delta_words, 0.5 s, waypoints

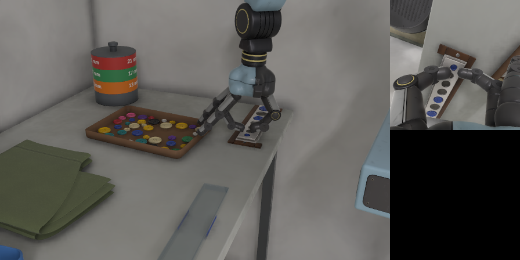R 134 450 984, -4 100 1, -100 -4 3, 11, tips 0 -19 158, 30 116 164, 0 15 160, -30 117 163. Base. Camera 479, 0 42 91, 100 0 0

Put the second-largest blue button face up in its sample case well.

R left 29 up 22 near 18 tipaway 5 ccw 18 tipleft 3 open 20t500491500i500508492m500511500r500508494
